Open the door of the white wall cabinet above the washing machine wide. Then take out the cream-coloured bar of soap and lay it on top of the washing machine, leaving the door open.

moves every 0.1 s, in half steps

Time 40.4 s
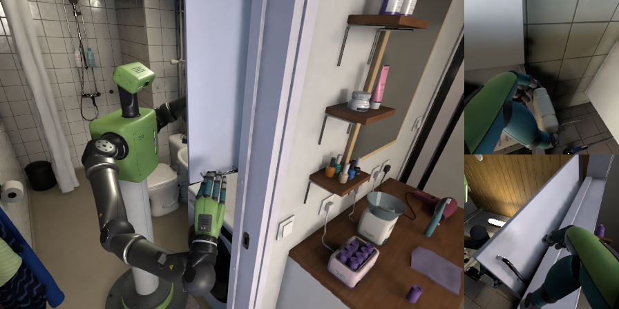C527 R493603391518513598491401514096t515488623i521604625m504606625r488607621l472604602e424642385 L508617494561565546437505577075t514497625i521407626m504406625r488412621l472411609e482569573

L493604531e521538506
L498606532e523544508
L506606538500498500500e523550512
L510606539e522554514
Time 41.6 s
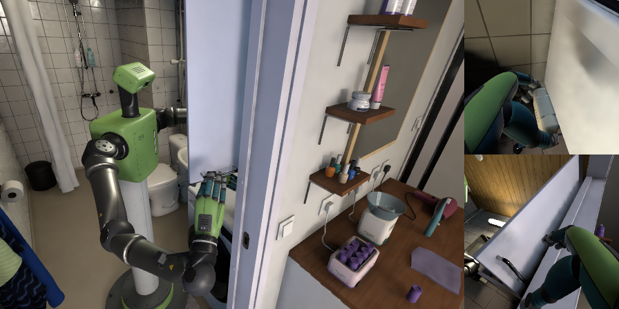C527 R493603391518513598491401514096t515488623i521604625m504606625r488607621l472604602e424642385 L513685518559564548434505575075t514497625i521407626m504406625r488412621l472411609e492606581

L509592531e496588533
L507580525e491584531
L504560514500498500500e492562519
L501546508e491550511
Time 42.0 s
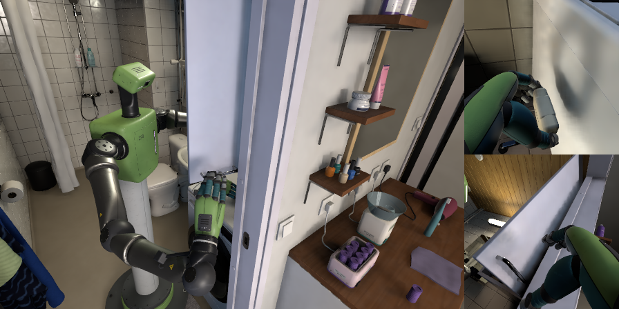C527 R493603391518513598491401514096t515488623i521604625m504606625r488607621l472604602e424642385 L514701523559565549433505574075t514497625i521407626m504406625r488412621l472411609e491623586

L500536500e491546511
L500532500t501478499i499512500m501509500
L500526500500502500500
L500522500
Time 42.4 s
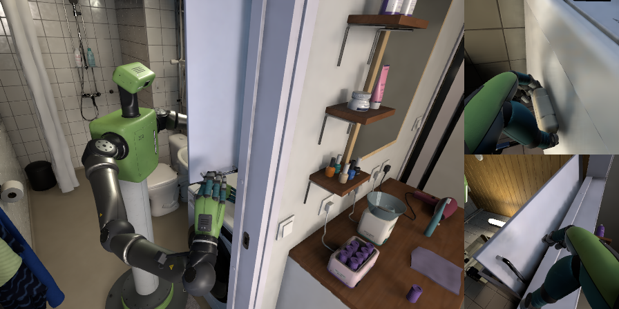C527 R493603391518513598491401514096t515488623i521604625m504606625r488607621l472604602e424642385 L514708523559564549433504574075t514497625i521407625m505406625r488412621l472411609e490630587

L498514500
hold
L500502500
hold
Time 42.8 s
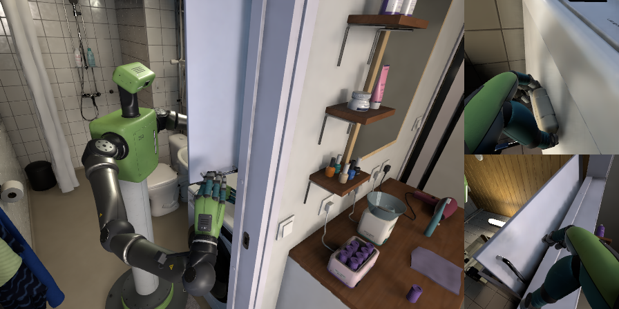C527 R493603391518513598491401514096t515488623i521604625m504606625r488607621l472604602e424642385 L514709523559564549434505575075t514497625i521407625m504406625r488412621l472411609e489631587

hold
hold
hold
hold
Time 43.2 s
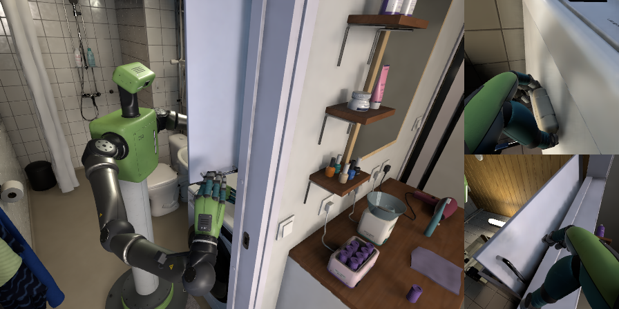C527 R493603391518513598491401514096t515488623i521604625m504606625r488607621l472604602e424642385 L514709523559564548434505575075t514497625i521407625m504406625r488412621l472411609e489631587

hold
hold
hold
hold
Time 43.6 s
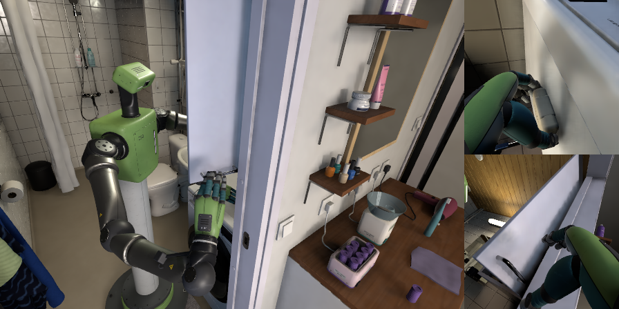C527 R493603391518513598491401514096t515488623i521604625m504606625r488607621l472604602e424642385 L514709523559564548434505575075t514497625i521407625m504406625r488412621l472411609e489631587

hold
hold
hold
hold
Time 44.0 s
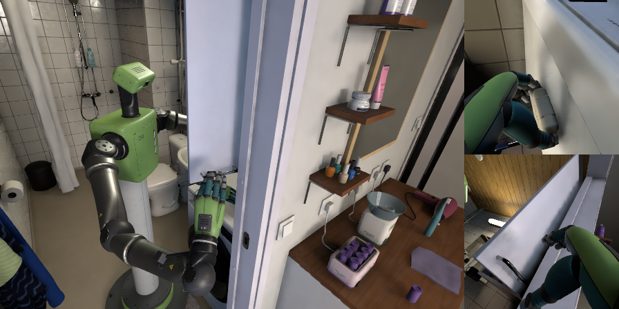C527 R493603391518513598491401514096t515488623i521604625m504606625r488607621l472604602e424642385 L514709523559564548434505575075t514497625i521407625m504406625r488412621l472411609e489631587

hold
hold
hold
hold
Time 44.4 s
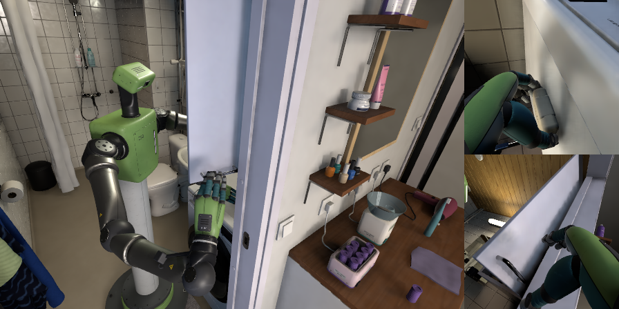C527 R493603391518513598491401514096t515488623i521604625m504606625r488607621l472604602e424642385 L514709523559564548434505575075t514497625i521407625m504406625r488412621l472411609e489631587

L500500500t501483500i500509501m500507500
L498498500500500500500t500494500i500503500m500502500
L498496498t500501500i500499500m500499500r500499500
L498494498t500501500i500499500m500499500r500498500l500499500
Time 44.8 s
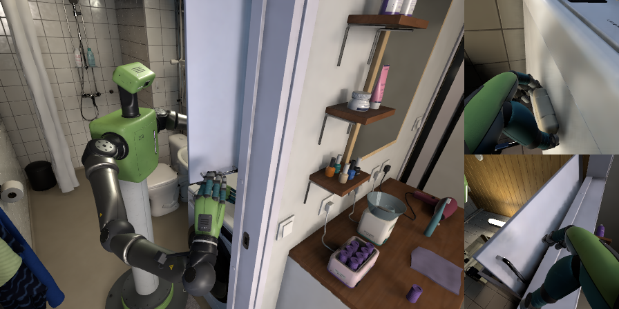C527 R493603391518513598491401514096t515488623i521604625m504606625r488607621l472604602e424642385 L514708523559564548434505575078t514499624i521406625m504405625r488412621l472411609e489631587

L493486493t500501500i500498500m500498500r500497500l500498499
L487476487t500502500i500498500m500498500r500497500l500497499
L478466478t500506500i500495500m500495500r500493500l500493497
L473456475t500511499i500491500m500490500r500486500l499486494e508484477
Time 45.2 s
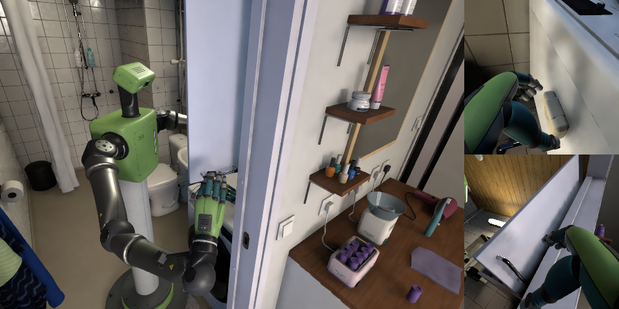C527 R493603391518513598491401514096t515488623i521604625m504606625r488607621l472604602e424642385 L511703520559564548434505575084t514502624i521402625m504402625r487407621l472409609e490630586

L467446471t501510499i500492499r500489500e509478473
L462438468r500493500l499491495e509480469
L460432464r500496500l500496498e510480465
L460432462t500501500e510478459
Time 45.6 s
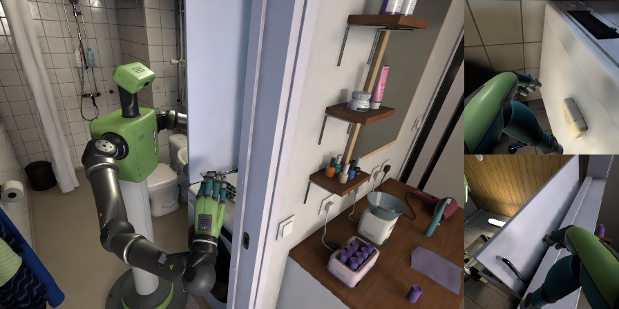C527 R493603391518513598491401514096t515488623i521604625m504606625r488607621l472604602e424642385 L502688512559564548434505575096t515512623i521395624m504394625r487394622l472398603e492625579

L464440468
L473452475
L484472486
hold
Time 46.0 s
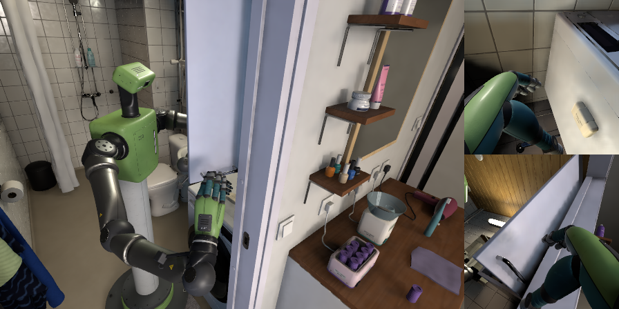C527 R493603391518513598491401514096t515488623i521604625m504606625r488607621l472604602e424642385 L497680508559564548434505575096t515512623i521395624m504394625r487393622l472396602e493623573

hold
hold
hold
hold
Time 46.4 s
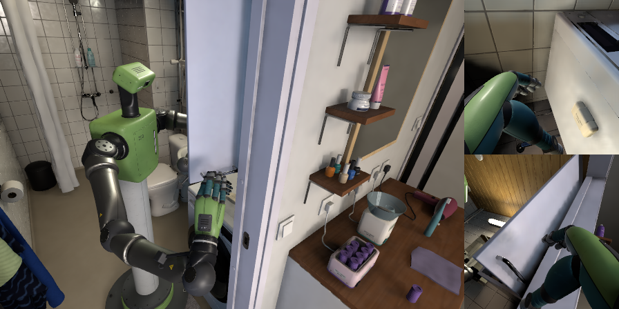C527 R493603391518513598491401514096t515488623i521604625m504606625r488607621l472604602e424642385 L497680508559564548434505575096t515512623i521395624m504394625r487393622l472396602e493623573

hold
hold
hold
hold
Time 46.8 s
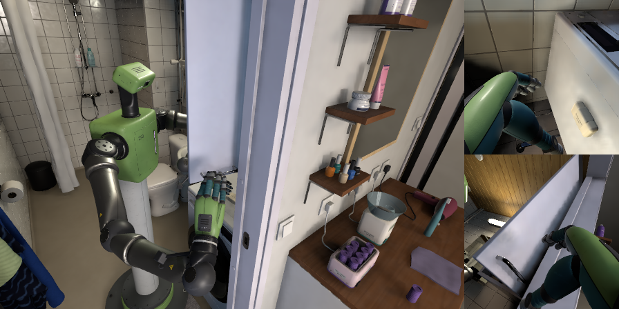C527 R493603391518513598491401514096t515488623i521604625m504606625r488607621l472604602e424642385 L497680508559564548434505575096t515512623i521395624m504394625r487393622l472396602e493623573

hold
hold
hold
hold
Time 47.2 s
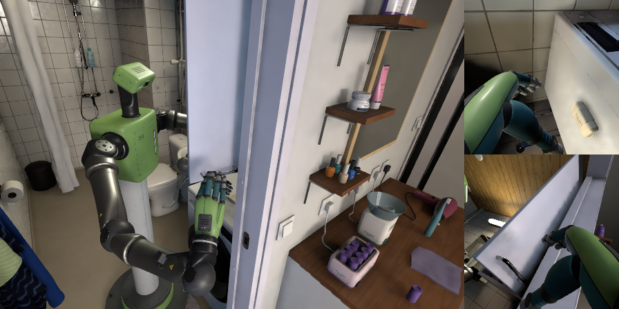C527 R493603391518513598491401514096t515488623i521604625m504606625r488607621l472604602e424642385 L497680508559564548434505575096t515512623i521395624m504394625r487393622l472396602e493623573

hold
hold
hold
hold
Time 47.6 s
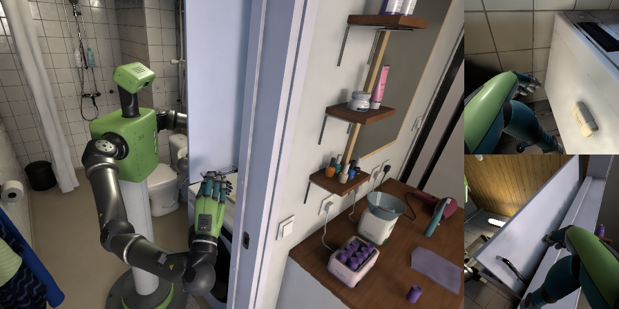C527 R493603391518513598491401514096t515488623i521604625m504606625r488607621l472604602e424642385 L497680508559564548434505575096t515512623i521395624m504394625r487393622l472396602e493623573

hold
hold
hold
hold
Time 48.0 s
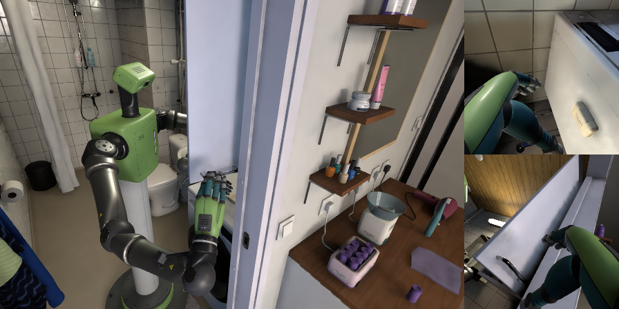C527 R493603391518513598491401514096t515488623i521604625m504606625r488607621l472604602e424642385 L497680508559564548434505575096t515512623i521395624m504394625r487393622l472396602e493623573

hold
hold
hold
hold
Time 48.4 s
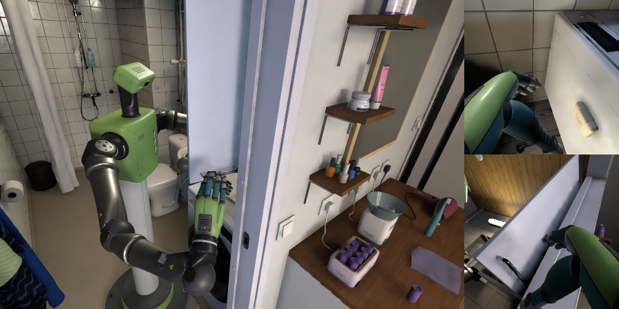C527 R493603391518513598491401514096t515488623i521604625m504606625r488607621l472604602e424642385 L497680508559564548434505575096t515512623i521395624m504394625r487393622l472396602e493623573

hold
hold
hold
hold
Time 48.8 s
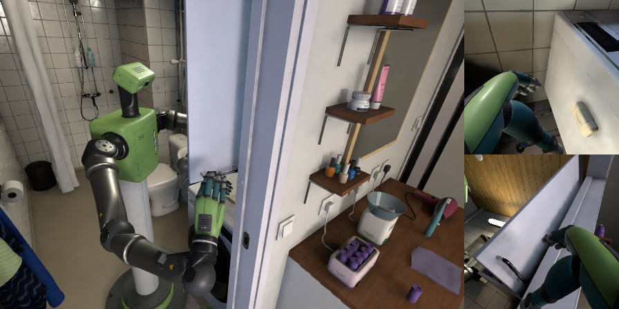C527 R493603391518513598491401514096t515488623i521604625m504606625r488607621l472604602e424642385 L497680508559564548434505575096t515512623i521395624m504394625r487393622l472396602e493623573

hold
hold
hold
hold
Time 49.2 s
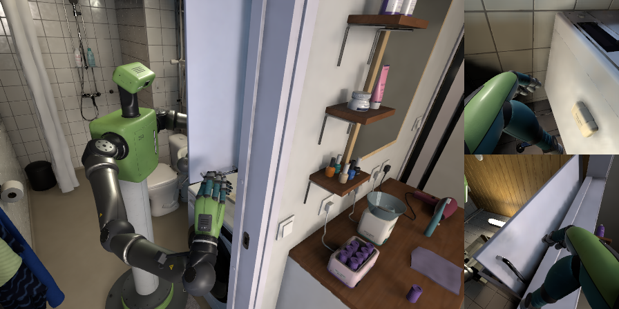C527 R493603391518513598491401514096t515488623i521604625m504606625r488607621l472604602e424642385 L497680508559564548434505575096t515512623i521395624m504394625r487393622l472396602e493623573

hold
hold
hold
hold
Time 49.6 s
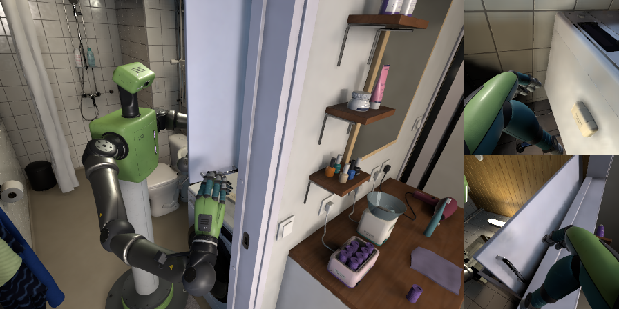C527 R493603391518513598491401514096t515488623i521604625m504606625r488607621l472604602e424642385 L497680508559564548434505575096t515512623i521395624m504394625r487393622l472396602e493623573

hold
hold
hold
hold
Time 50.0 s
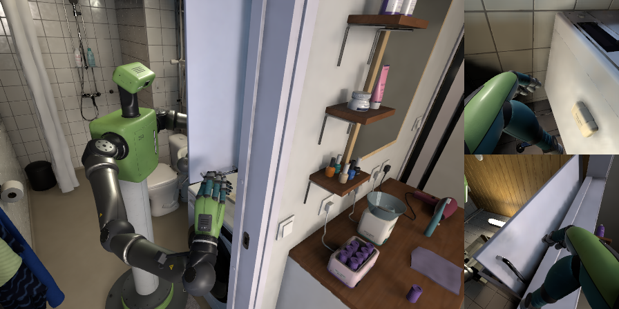C527 R493603391518513598491401514096t515488623i521604625m504606625r488607621l472604602e424642385 L497680508559564548434505575096t515512623i521395624m504394625r487393622l472396602e493623573

hold
hold
hold
hold
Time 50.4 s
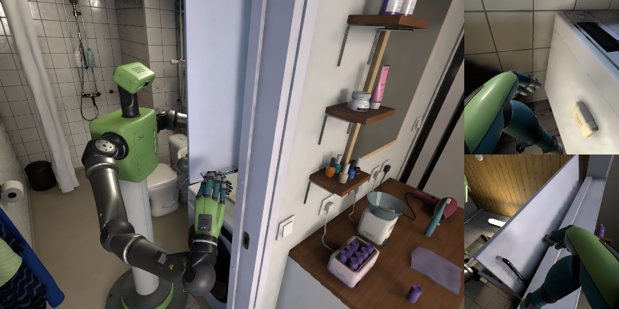C527 R493603391518513598491401514096t515488623i521604625m504606625r488607621l472604602e424642385 L497680508559564548434505575096t515512623i521395624m504394625r487393622l472396602e493623573

hold
hold
hold
hold
